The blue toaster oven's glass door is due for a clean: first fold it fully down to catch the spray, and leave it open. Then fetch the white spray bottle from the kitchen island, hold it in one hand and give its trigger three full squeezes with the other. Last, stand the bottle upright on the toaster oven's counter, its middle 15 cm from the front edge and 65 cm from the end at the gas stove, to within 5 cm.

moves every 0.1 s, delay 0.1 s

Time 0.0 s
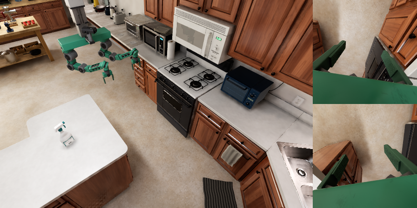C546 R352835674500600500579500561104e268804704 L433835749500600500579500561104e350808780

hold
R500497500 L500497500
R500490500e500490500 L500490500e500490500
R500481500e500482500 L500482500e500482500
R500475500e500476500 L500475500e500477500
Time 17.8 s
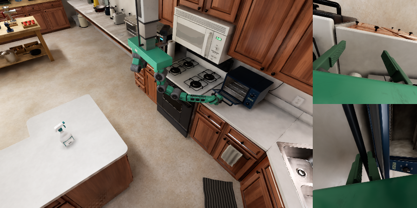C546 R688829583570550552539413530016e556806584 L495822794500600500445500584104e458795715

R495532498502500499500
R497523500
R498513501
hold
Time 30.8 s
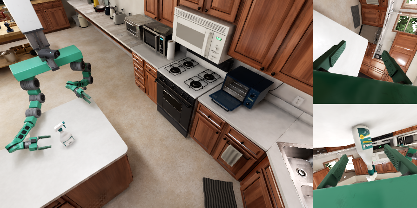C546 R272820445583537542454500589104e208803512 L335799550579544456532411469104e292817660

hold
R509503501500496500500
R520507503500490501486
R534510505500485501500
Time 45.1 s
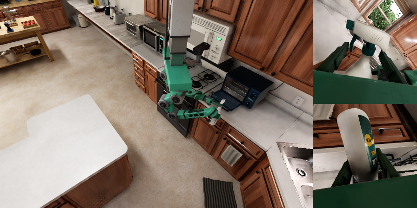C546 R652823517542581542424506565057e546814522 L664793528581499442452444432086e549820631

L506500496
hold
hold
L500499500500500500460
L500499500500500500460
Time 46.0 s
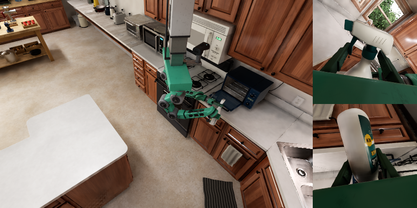C546 R652823517542581542424506565057e546814522 L666793527582500442452444432073e551820629

hold
hold
L501500501501500499500
hold
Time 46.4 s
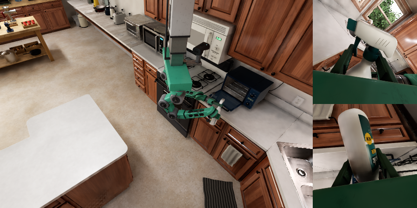C546 R652824518542580542424506564056e546814522 L666793526581500442452444433054e552820628

L501500502501500499524
hold
hold
hold
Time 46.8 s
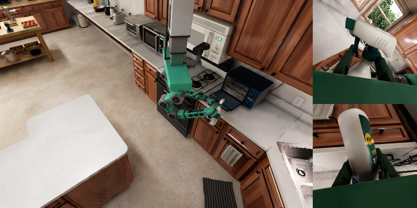C546 R652824518542581542424506564056e546814522 L666793526581499442452443433052e552820628

hold
hold
L501500500501500500464
hold
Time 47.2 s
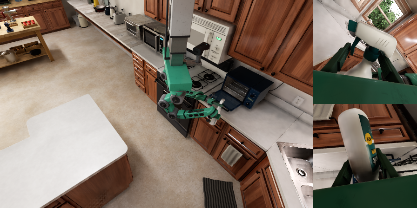C546 R652824517542581542424506565056e546814522 L666793527581499442451444433076e551820629

hold
hold
hold
hold
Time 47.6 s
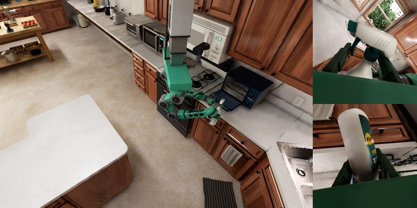C546 R652823517542581542424506565056e546814522 L666793527581500442451445432070e551820628

L500500499
hold
hold
hold
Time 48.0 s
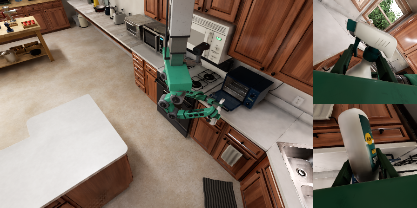C546 R652824518542581542424506564056e546814522 L666793526581500442452444433054e552820628

L501501502501500499524
hold
hold
hold
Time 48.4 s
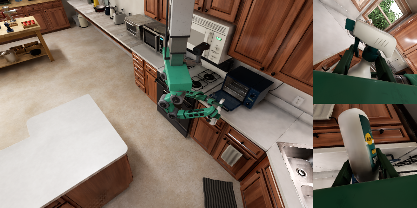C546 R652824518542581542424506564056e546814522 L666793526581500442452444433054e552820628

L500499499
hold
hold
L500500500500500500464
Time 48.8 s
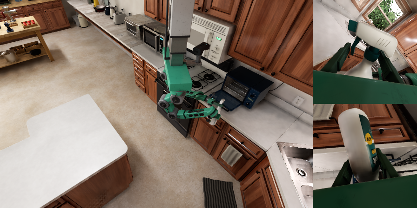C546 R652823517542581542424506565056e546814522 L666793526581500442451445432076e551820628

hold
hold
hold
hold
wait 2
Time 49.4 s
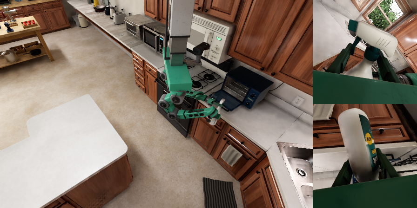C546 R652823517542580542424506565056e546814522 L666793527581500442451445432063e551820629

hold
hold
hold
hold
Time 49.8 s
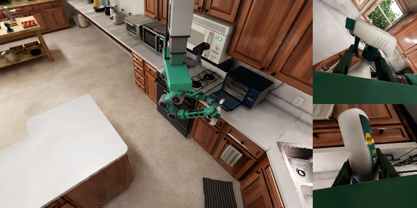C546 R652824518542581542424506564056e546814522 L666793526581500441452443433052e552820628

hold
hold
hold
L500500500500500500500
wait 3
L500500500500500500500
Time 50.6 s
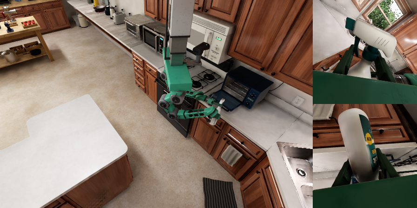C546 R652824518542581542423506564056e546814522 L666793526581500441452443434051e552820628

hold
hold
hold
hold
L501500501500500500531
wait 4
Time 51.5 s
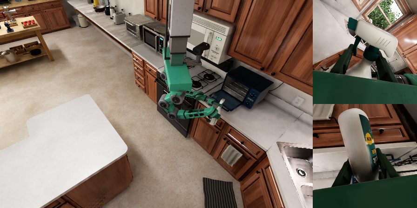C546 R652823517542580543424506564056e546814522 L666793526581500441452443434062e551820628

L500499499
hold
hold
R506496496 L496500504501499499504
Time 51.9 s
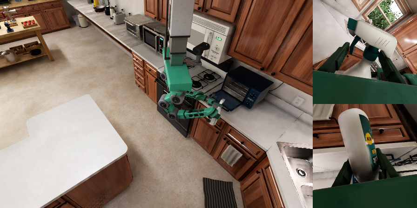C546 R652824517542581542424506565056e546814522 L666793526581500441452443434082e552820628

R515492489 L487500512502499498500
R531488483501502498500 L476500520
R547487481503506496500 L466500527
R559489485504510493500 L461500530
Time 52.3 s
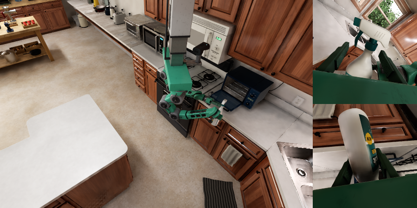C546 R658822514542580542424506565056e553813519 L661793530581499442451445432086e547820633

R564492491506514490500 L461500529
R565493496507516488500 L466500524
R564494498507517488500 L475500518
R565493497507518488500 L485500511
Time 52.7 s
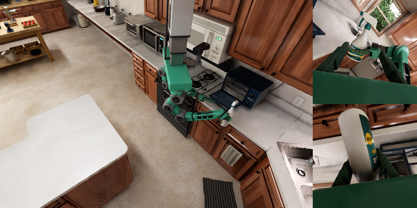C546 R682819510557572540437507577056e566814514 L646793541581500442451445432086e535820646

R566494497507518488500 L494499505500500500500
R565494497507517488500
R564493497507517488500
R564492497507518487500
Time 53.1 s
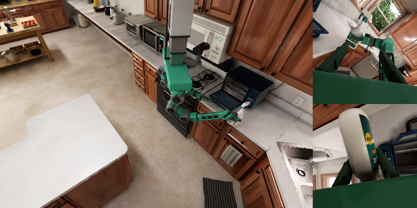C546 R708819509575559530458507590056e575815513 L642793544581500442452445432086e532819651

R564493496507518487500
R563495496506516488500
R562498495505514490500
R560505496504510492500
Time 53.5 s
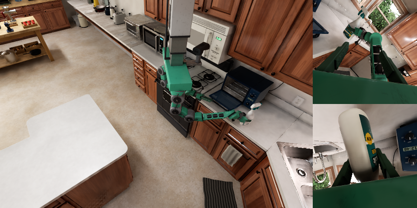C546 R733818508588545516481503598056e587813513 L642793544581500442452445432086e532820650

R557514496503506495500
R547520496
R533519496
R519516497
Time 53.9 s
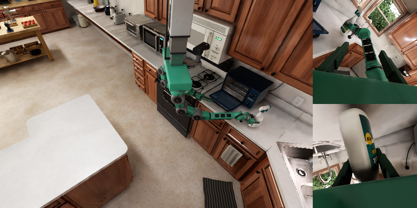C546 R755824507592538509490499600056e604805513 L642793544582500442452445432086e532820650

R508512499
R503506499
R500503500
hold
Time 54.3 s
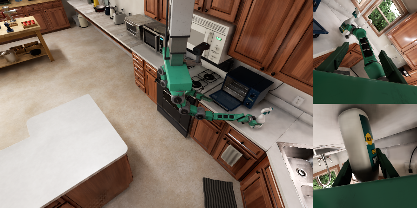C546 R760829506592538509490499600056e608802512 L642793544581500442451445432086e532819650

hold
hold
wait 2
L499500499
R499503500
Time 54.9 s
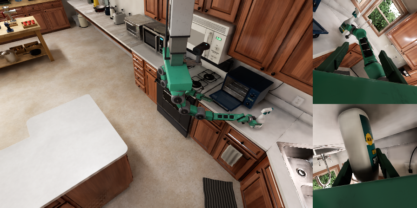C546 R760829506592538509490500600056e608803512 L642793544581500442451445432086e532819650

hold
hold
R499499500
hold
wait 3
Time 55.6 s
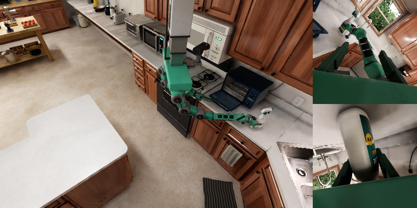C546 R760829506592538509490500600056e608803512 L642793544581500442451445432086e532820650

hold
hold
hold
R500499500500500500528
R500500500
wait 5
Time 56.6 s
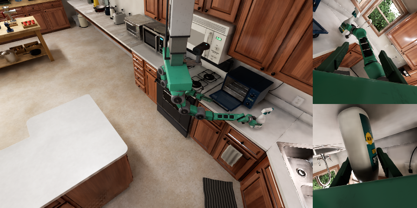C546 R760828506592538509490500600067e608803512 L642793544581500442451445432086e532820650

hold
R500500500500500500520
R493500499
R483500499
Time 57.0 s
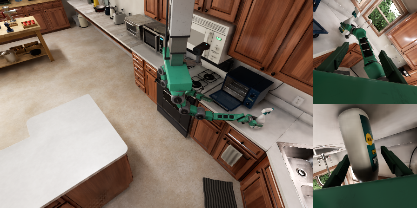C546 R760829506592538509490500600088e608803512 L642793544581500442451445432086e532820650

R469498497
R458493496
R451489495
R449486496
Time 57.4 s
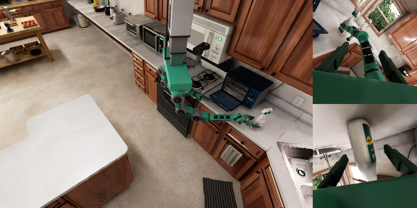C546 R750827505592538509490500600104e598810513 L642793544581500442451445432086e532820650

R452484496
R457483496
R465485497
R474489498
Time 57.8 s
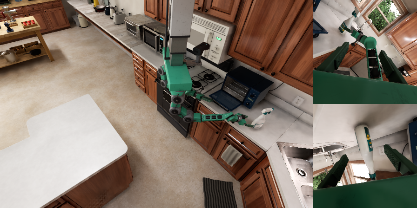C546 R730822503592538509491500600104e581816514 L642793544581500442451445432086e532820650

R485493499
hold
hold
hold
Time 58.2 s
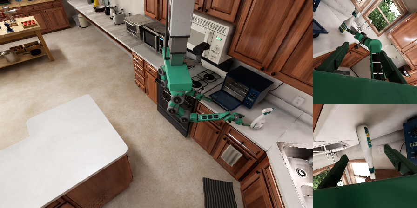C546 R723819503592538509490500600104e575818515 L642793544581500442451445432086e532820650

R500500500
hold
hold
hold
